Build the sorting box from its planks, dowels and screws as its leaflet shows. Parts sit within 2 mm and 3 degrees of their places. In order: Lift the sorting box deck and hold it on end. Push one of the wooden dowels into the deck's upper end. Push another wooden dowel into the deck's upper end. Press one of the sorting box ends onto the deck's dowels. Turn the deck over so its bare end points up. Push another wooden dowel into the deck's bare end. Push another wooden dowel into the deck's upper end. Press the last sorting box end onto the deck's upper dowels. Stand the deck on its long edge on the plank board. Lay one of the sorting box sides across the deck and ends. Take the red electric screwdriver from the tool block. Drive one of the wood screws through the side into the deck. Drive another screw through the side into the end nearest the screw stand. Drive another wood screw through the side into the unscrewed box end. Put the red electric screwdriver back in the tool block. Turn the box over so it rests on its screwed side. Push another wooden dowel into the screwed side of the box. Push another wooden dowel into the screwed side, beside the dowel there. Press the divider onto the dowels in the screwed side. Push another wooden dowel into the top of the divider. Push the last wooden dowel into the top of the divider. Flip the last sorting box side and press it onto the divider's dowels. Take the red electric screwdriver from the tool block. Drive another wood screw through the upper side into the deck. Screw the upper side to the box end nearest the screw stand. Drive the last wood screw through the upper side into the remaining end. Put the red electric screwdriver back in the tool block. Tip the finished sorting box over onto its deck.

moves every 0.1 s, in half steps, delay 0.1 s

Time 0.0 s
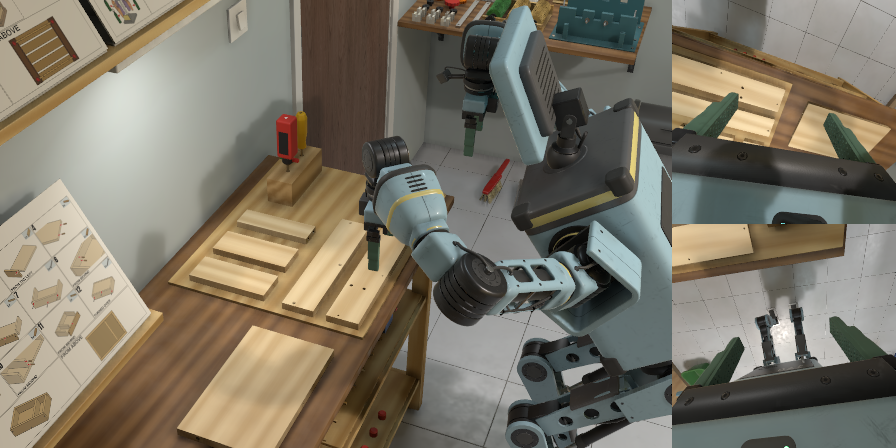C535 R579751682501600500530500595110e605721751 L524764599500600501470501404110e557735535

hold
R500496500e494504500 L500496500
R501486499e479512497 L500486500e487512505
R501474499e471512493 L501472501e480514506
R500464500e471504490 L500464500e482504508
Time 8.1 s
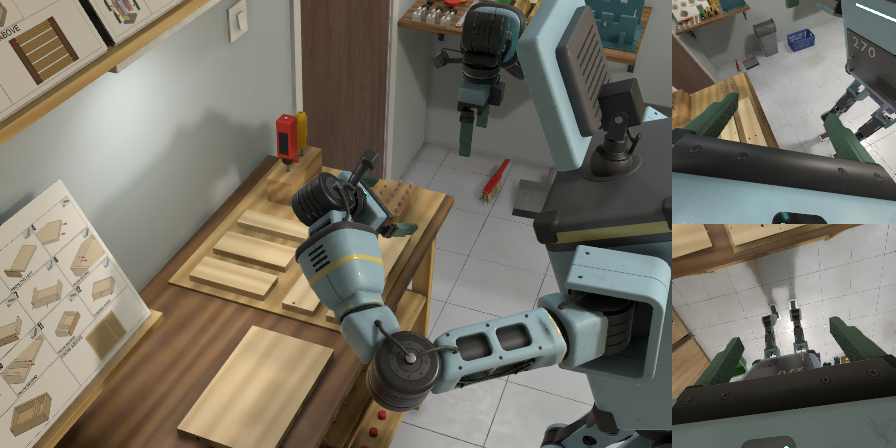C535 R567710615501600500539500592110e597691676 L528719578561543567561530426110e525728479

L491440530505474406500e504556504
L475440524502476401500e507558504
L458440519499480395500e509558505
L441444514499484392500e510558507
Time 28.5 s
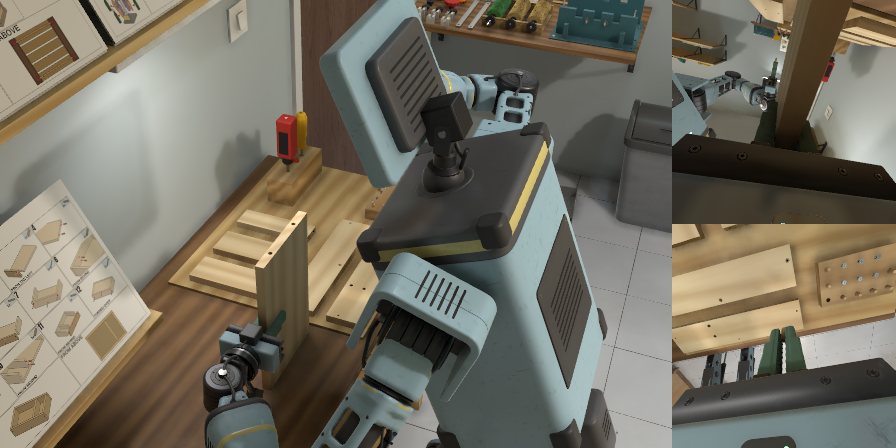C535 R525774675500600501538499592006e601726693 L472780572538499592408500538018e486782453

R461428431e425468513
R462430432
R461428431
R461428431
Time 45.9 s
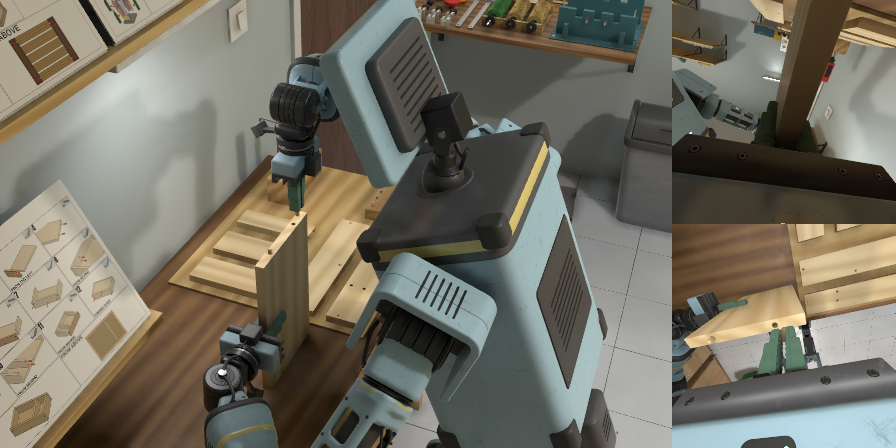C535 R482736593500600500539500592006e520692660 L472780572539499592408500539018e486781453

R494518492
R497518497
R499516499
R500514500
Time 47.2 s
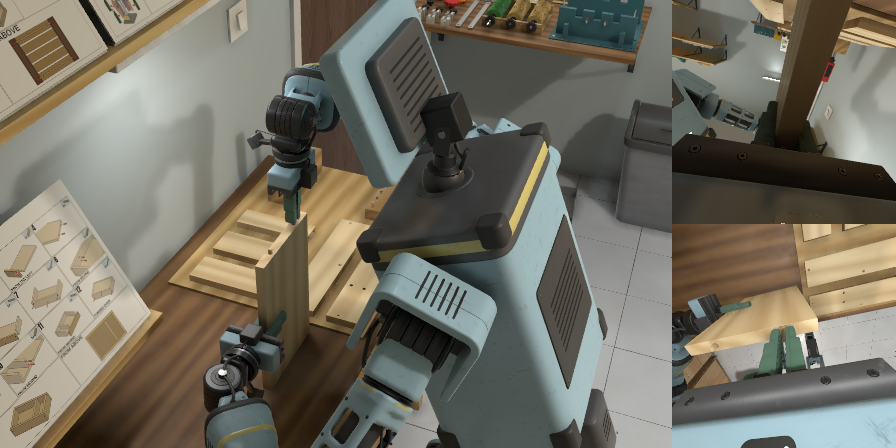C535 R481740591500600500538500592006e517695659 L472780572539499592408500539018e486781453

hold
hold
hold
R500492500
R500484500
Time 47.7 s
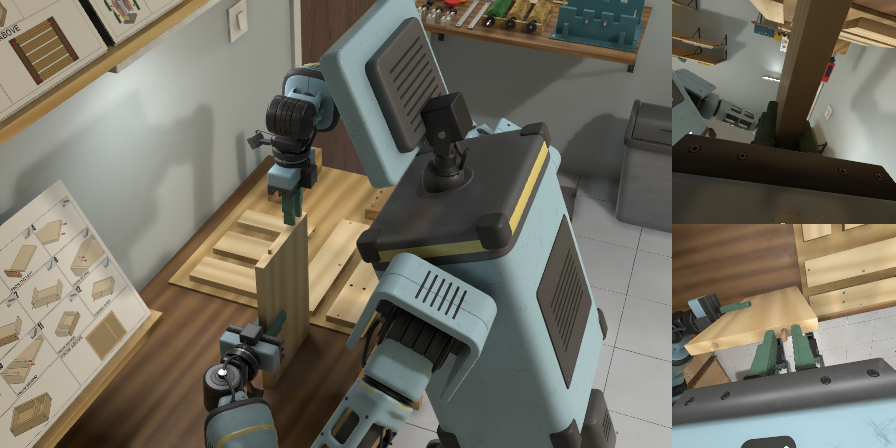C535 R481740591500600500538500592020e517695659 L472780572539499592408500539018e486781453

R500476500
R500472500
R500480500
hold
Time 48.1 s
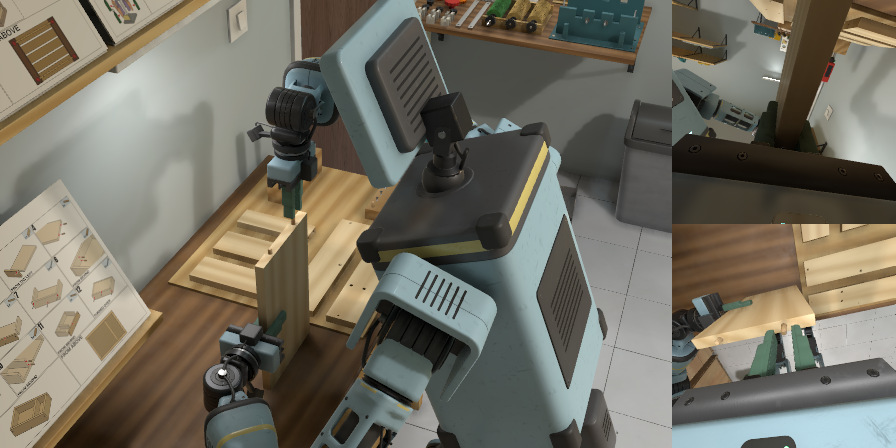C535 R481735591500600500539500592020e518693658 L472780572539499592408500539018e486781453

hold
R499500499500500500480
hold
R500500500
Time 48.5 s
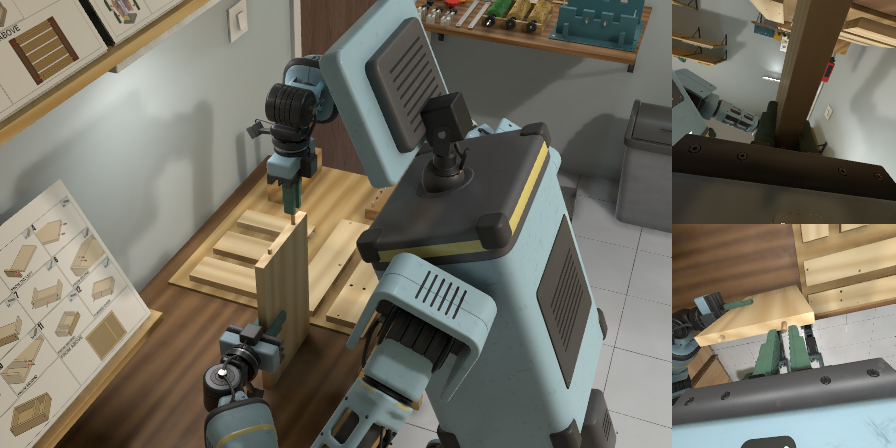C535 R481734591500600500539500592013e518692658 L472780572539499592408500539018e486781453

hold
R499504501
R499510501
R500516500
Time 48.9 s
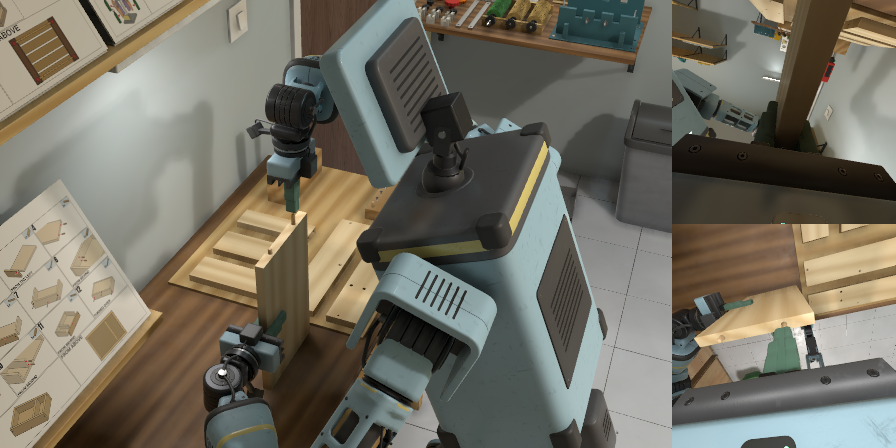C535 R481735591499600500539500592000e518692658 L472780572539499592408500539018e486781453

R500522500
R500524500
R500528500
R499536501
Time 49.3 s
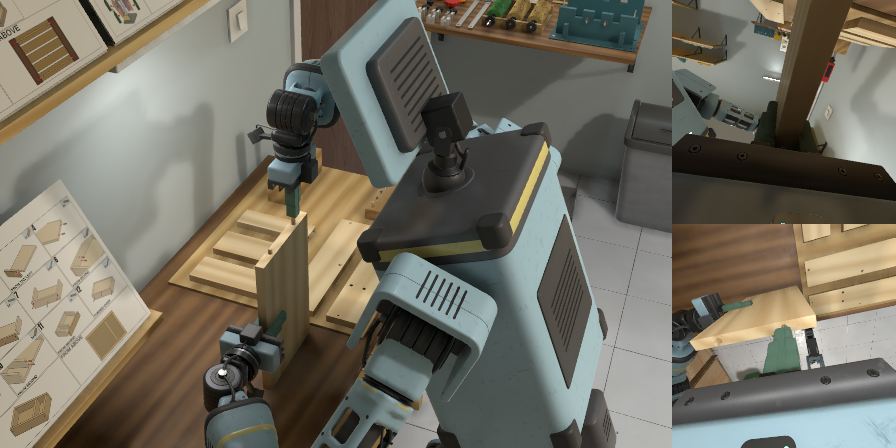C535 R481738591499600500538501592000e518694659 L472780572539499592408500539018e486781453

R499540501
R499544501
R499544501
R496542502
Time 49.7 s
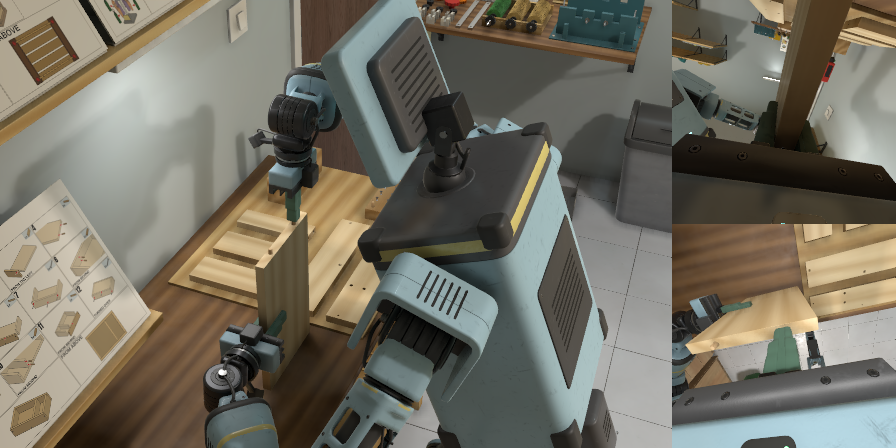C535 R481740591498600499538501592000e517695659 L472780572539499592408500539018e486781453

hold
R499540501
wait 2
R496530502501500496500e497506500
R496518502
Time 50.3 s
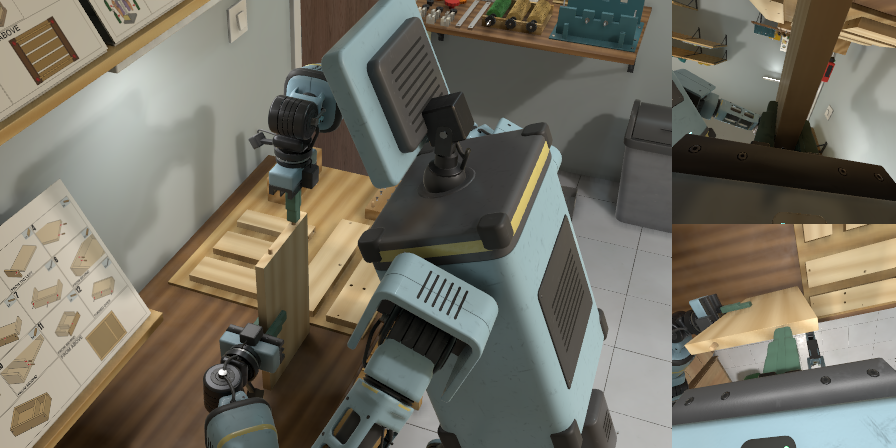C535 R481740591498600499539501592000e517696659 L472780572539499592408500539018e486781453

R496496504
R495474512
R487460534
R478466559
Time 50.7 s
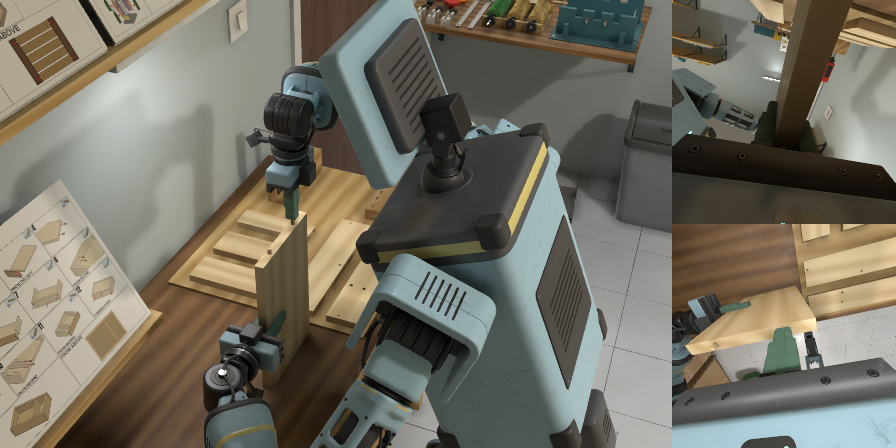C535 R480738592500600500539500592000e518694659 L472780572539499592408500539018e486782453

R470484579
R465500588
R465514585e523518535
R465526576e517516526
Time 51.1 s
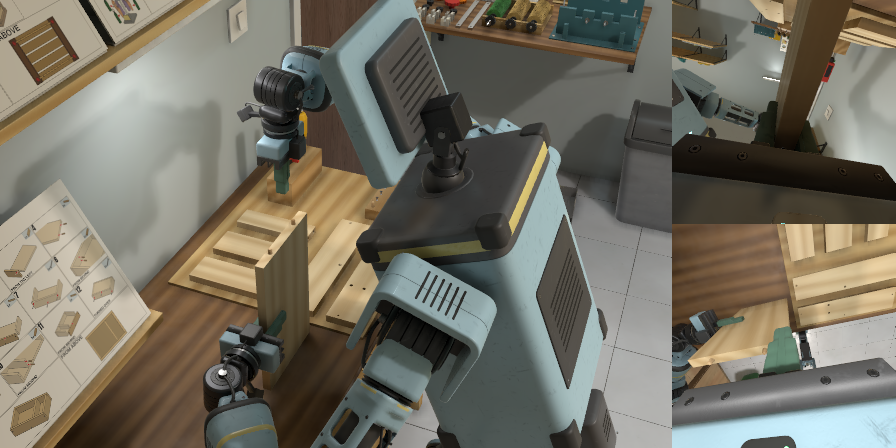C535 R474734607500600500538500592000e522696666 L472780572539499592408500539018e486782453

R464538565e509526522
R464550559500500500540e504534520
R465566549500500500540e499536516
R466574539501500501540e498538511
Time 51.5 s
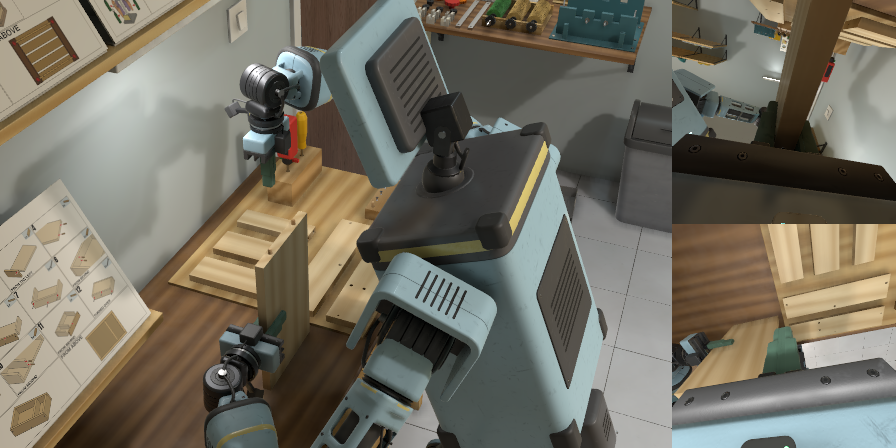C535 R467741622501600500538500592005e525701671 L472780572539499592408500539018e486781453

R466588531501500501540
R466592525500500500540
R467600524500500500540
R467598521501500501539
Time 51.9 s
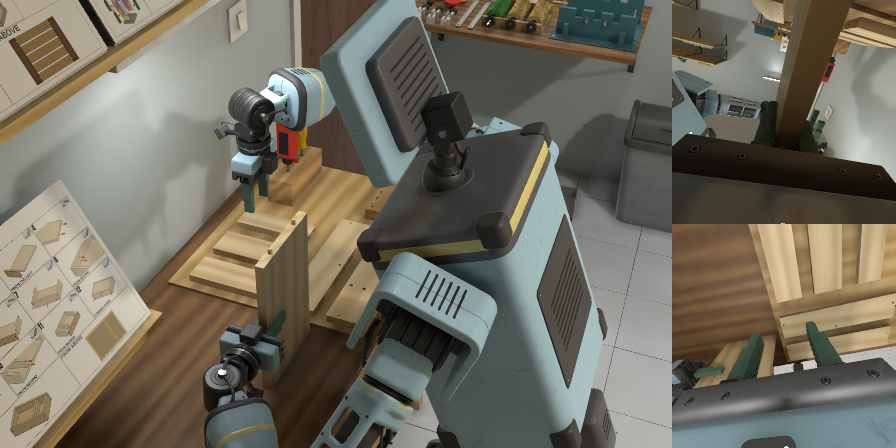C535 R459760630501600500538500592062e523711673 L472780572539499592408500539018e486781453

R467600521
R467600521
R468600522
R470596521e484542485
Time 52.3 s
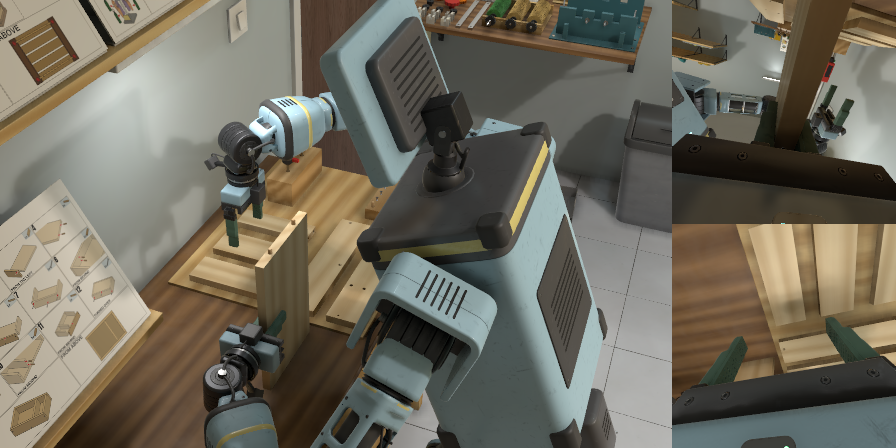C535 R452781634500600500538500592101e520722671 L472780572539499592408500539018e486781453

R475576518
R481554512
R490528505
R499510501
